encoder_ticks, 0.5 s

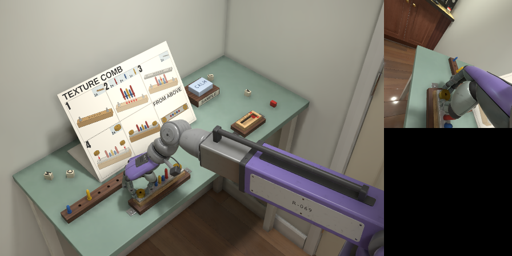R joints 0 86 98 29 -61 -54, 695 92 60, 0 0 -100, 70 71 0, 21, tips 15 28 122, 24 65 123, 7 64 123, -8 30 74, -17 31 65. Torso joints 664. Base. Camera 115 638 1030, 43 -59 -68, -81 -59 0
2046,3023,98,2380,1352,1435,21,15,28,122,24,65,123,7,64,123,-8,30,74,-17,31,65,664,0,0,2048

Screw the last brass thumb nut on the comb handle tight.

1915,3020,67,1811,1432,2462,5,16,40,119,23,58,122,6,59,121,-8,28,67,-16,30,59,664,0,0,2048
